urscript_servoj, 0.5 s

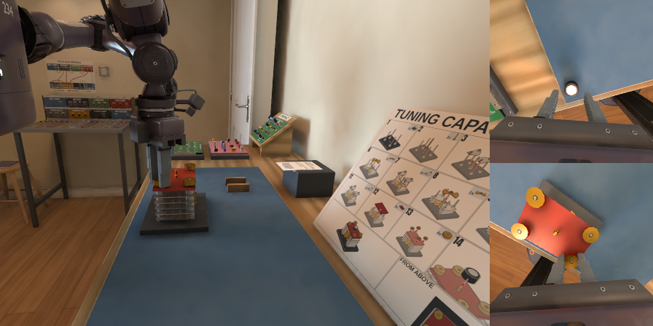R joints 114 23 -110 120 -70 13 155, 370 -48 964, 0 0 -100, 52 -85 0, 23. L joints 121 68 -132 121 -73 3 110, 386 310 916, 0 0 -100, -49 -87 0, 46. Torso joints 730. Base. Camera 380 -562 1148, 29 91 -29, 96 -29 4
servoj([1.9813, 0.3930, -1.9236, 2.0951, -1.2172, 0.2278, 2.6969]) # right
rq_move(202) # right
servoj([2.1114, 1.1886, -2.3101, 2.1171, -1.2760, 0.0458, 1.9191]) # left
rq_move(148) # left
set_torso([0.730])
set_base([0.000, 0.000, 0.0000])

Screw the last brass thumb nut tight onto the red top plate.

servoj([2.0673, 0.3642, -2.0054, 2.1031, -1.1265, 0.2757, 1.5529]) # right
rq_move(167) # right
servoj([2.1120, 1.1885, -2.3099, 2.1167, -1.2772, 0.0468, 1.9188]) # left
set_base([0.000, 0.000, -0.0001])
